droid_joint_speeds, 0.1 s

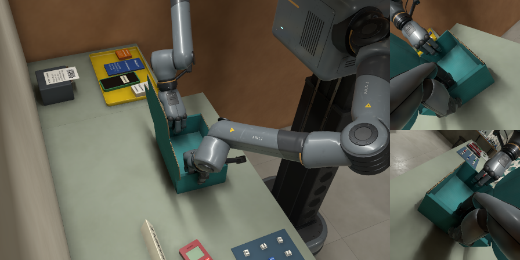R joints 73 62 -105 114 90 -25 -30, 452 -104 49, 1 -10 -100, 4 99 -10, 4, tips 16 37 122, 25 58 123, 6 57 122, -14 43 56. L joints 53 61 -79 107 96 -43 -52, 474 124 48, 3 7 -100, 10 99 7, 4, tips 17 -36 122, 24 -57 123, 6 -57 121, -14 -43 54. Torso joints 779. Base. Camera 837 774 979, -33 -63 -70, -91 42 5

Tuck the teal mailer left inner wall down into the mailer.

[0.10, 0.12, 0.03, 0.19, -0.06, -0.07, 0.14, 1.00, -0.020, -0.108, 0.050, 0.010, 0.034, 0.017, 0.000, 0.021, 0.009, 0.000, 0.000, 0.000, 0.08, 0.21, 0.07, 0.30, 0.00, -0.07, 0.16, 1.00, -0.015, 0.096, 0.037, 0.008, -0.028, 0.005, 0.000, -0.016, -0.001, 0.000, 0.000, 0.000, 0.001, 0.000, 0.000, 0.00]
